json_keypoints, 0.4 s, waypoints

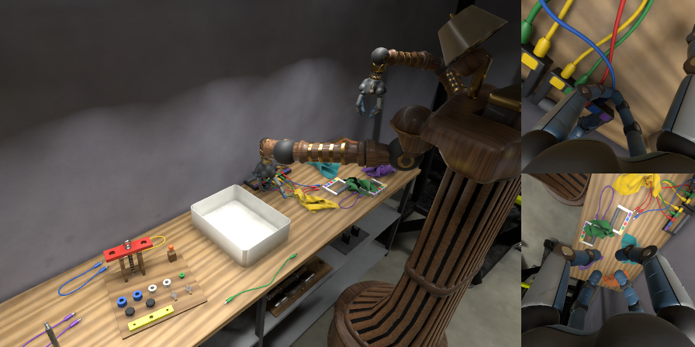R 536 -125 487, 0 0 -100, 98 -20 0, 44, tips 0 -32 178, 31 0 179, 0 31 178, -32 0 179. L 793 298 21, 1 -5 -100, -99 -15 0, 163, tips 0 148 155, 4 0 174, 0 -34 132, -15 5 180. Base. Camera -480 1331 1170, 66 -52 -54, -59 -81 5
{"right": {"points": [535.8, -124.4, 606.7, 505.2, -118.2, 486.6, 567.3, -131.2, 486.9], "thumb": [0.0, -31.7, 178.5], "index": [31.5, -0.1, 178.6], "middle": [0.2, 31.4, 178.5], "ring": [-31.7, -0.1, 178.7]}, "left": {"points": [791.2, 304.2, 140.6, 702.3, 284.6, 20.3, 883.1, 311.3, 21.2], "thumb": [0.0, 148.2, 154.6], "index": [3.5, 0.1, 174.2], "middle": [0.1, -34.2, 132.3], "ring": [-15.5, 4.9, 180.4]}, "base": [0.0, 0.0, 0.000]}

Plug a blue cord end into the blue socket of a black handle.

{"right": {"points": [536.1, -123.2, 606.4, 505.2, -118.2, 486.3, 567.5, -131.4, 486.6], "thumb": [0.0, -31.8, 178.5], "index": [31.3, -0.1, 178.8], "middle": [0.2, 31.5, 178.5], "ring": [-31.8, 0.0, 178.7]}, "left": {"points": [790.9, 305.2, 138.7, 701.8, 285.4, 18.6, 882.7, 312.3, 19.2], "thumb": [0.0, 148.5, 155.1], "index": [11.5, -1.0, 175.2], "middle": [0.1, -34.3, 132.3], "ring": [-24.0, -8.9, 180.4]}, "base": [0.1, 0.0, 0.000]}
